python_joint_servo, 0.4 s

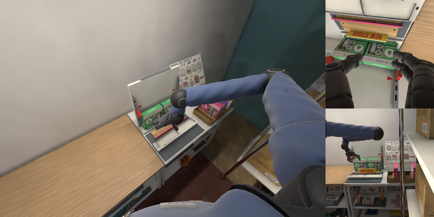R joints 77 44 -98 134 -72 -54 55, 650 -130 1087, 59 12 -79, -39 91 -16, 79, tips 0 -58 177, 15 44 175, -15 44 175. Torso joints 932. Base. Camera 136 -23 1749, 68 -14 -72, -20 -98 0
arm.servo_j([1.349, 0.774, -1.702, 2.332, -1.252, -0.945, 0.954])
arm.gripper.move(0.079)
arm.move_thumb(0.000, -0.058, 0.177)
arm.move_index(0.015, 0.044, 0.175)
arm.move_middle(-0.015, 0.044, 0.175)
torso.move(0.932)
base.move(0.000, 0.000, 0.000)

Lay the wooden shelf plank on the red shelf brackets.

arm.servo_j([1.296, 0.868, -1.703, 2.306, -1.182, -0.956, 0.801])
arm.gripper.move(0.047)
arm.move_thumb(0.000, -0.040, 0.166)
arm.move_index(0.015, 0.026, 0.160)
arm.move_middle(-0.015, 0.026, 0.160)
